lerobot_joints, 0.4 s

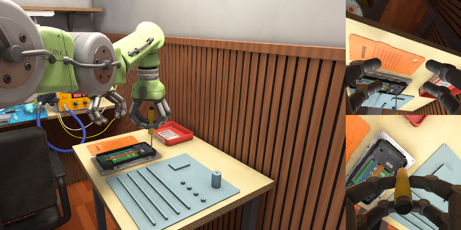R joints -34 18 49 34 136 125 -135, 518 100 929, 0 0 -100, 58 -81 0, 11, tips 19 -14 130, 18 13 131, -18 6 130, -18 -6 130. L joints 30 10 27 69 148 145 -67, 506 323 895, 9 -42 -90, 98 22 0, 60, tips 18 38 138, 18 -38 139, -18 -39 139, -18 38 139. Torso joints 769. Base. Camera 116 -478 1218, 61 72 -34, 76 -65 0
{"right_j1.pos": -34.2, "right_j2.pos": 17.8, "right_j3.pos": 48.9, "right_j4.pos": 33.8, "right_j5.pos": 136.2, "right_j6.pos": 125.2, "right_j7.pos": -135.4, "right_grip.pos": 9, "right_thumb_x.pos": 18.7, "right_thumb_y.pos": -14.1, "right_thumb_z.pos": 130.2, "right_index_x.pos": 18.4, "right_index_y.pos": 12.8, "right_index_z.pos": 130.9, "right_middle_x.pos": -18.4, "right_middle_y.pos": 6.0, "right_middle_z.pos": 129.7, "right_ring_x.pos": -18.4, "right_ring_y.pos": -5.6, "right_ring_z.pos": 129.7, "left_j1.pos": 29.8, "left_j2.pos": 9.5, "left_j3.pos": 27.1, "left_j4.pos": 69.0, "left_j5.pos": 148.4, "left_j6.pos": 144.8, "left_j7.pos": -66.7, "left_grip.pos": 48, "left_thumb_x.pos": 18.2, "left_thumb_y.pos": 37.8, "left_thumb_z.pos": 138.1, "left_index_x.pos": 18.4, "left_index_y.pos": -38.5, "left_index_z.pos": 138.8, "left_middle_x.pos": -18.4, "left_middle_y.pos": -38.7, "left_middle_z.pos": 138.9, "left_ring_x.pos": -18.4, "left_ring_y.pos": 38.3, "left_ring_z.pos": 138.8, "t1.pos": 769.0, "forward.pos": 0.0, "left.pos": 0.0, "turn_left.pos": 0.0}

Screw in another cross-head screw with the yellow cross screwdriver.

{"right_j1.pos": -34.2, "right_j2.pos": 18.3, "right_j3.pos": 47.8, "right_j4.pos": 33.7, "right_j5.pos": 136.8, "right_j6.pos": 124.1, "right_j7.pos": -134.7, "right_grip.pos": 0, "right_thumb_x.pos": 18.6, "right_thumb_y.pos": -5.3, "right_thumb_z.pos": 125.3, "right_index_x.pos": 18.4, "right_index_y.pos": -0.3, "right_index_z.pos": 123.7, "right_middle_x.pos": -18.4, "right_middle_y.pos": -5.4, "right_middle_z.pos": 122.2, "right_ring_x.pos": -18.4, "right_ring_y.pos": 5.8, "right_ring_z.pos": 122.2, "left_j1.pos": 29.8, "left_j2.pos": 9.5, "left_j3.pos": 27.2, "left_j4.pos": 69.0, "left_j5.pos": 148.4, "left_j6.pos": 144.8, "left_j7.pos": -66.7, "left_grip.pos": 48, "left_thumb_x.pos": 18.2, "left_thumb_y.pos": 37.7, "left_thumb_z.pos": 138.2, "left_index_x.pos": 18.4, "left_index_y.pos": -38.9, "left_index_z.pos": 138.5, "left_middle_x.pos": -18.4, "left_middle_y.pos": -38.8, "left_middle_z.pos": 139.1, "left_ring_x.pos": -18.4, "left_ring_y.pos": 38.6, "left_ring_z.pos": 139.0, "t1.pos": 769.0, "forward.pos": -0.1, "left.pos": -0.1, "turn_left.pos": 0.0}
